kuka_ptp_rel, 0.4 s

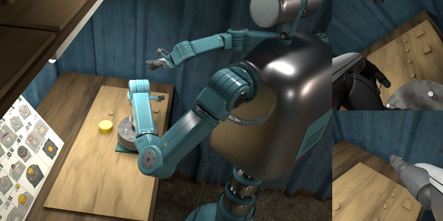R joints 77 -5 -87 84 35 -85 136, 494 144 214, 16 53 -83, 81 -55 -19, 28, tips 55 104 74, 26 140 101, 4 154 102. L joints 11 41 -11 120 43 -75 5, 431 266 133, 1 -1 -100, -91 41 -1, 25, tips 13 -20 124, 15 -77 125, 6 -43 74. Torso joints 406. Base. Camera -364 869 962, 56 -54 -63, -65 -76 7

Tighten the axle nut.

R: PTP_REL {A1 0.00, A2 -0.08, A3 0.00, A4 -0.13, A5 0.01, A6 0.03, A7 -0.04}
R: GRIP(28.1)
L: PTP_REL {A1 -3.81, A2 1.18, A3 1.61, A4 3.56, A5 -0.25, A6 0.36, A7 1.29}
L: GRIP(29.0)
L: SET_thumb({thumb_x 3.3, thumb_y 3.0, thumb_z 1.1})
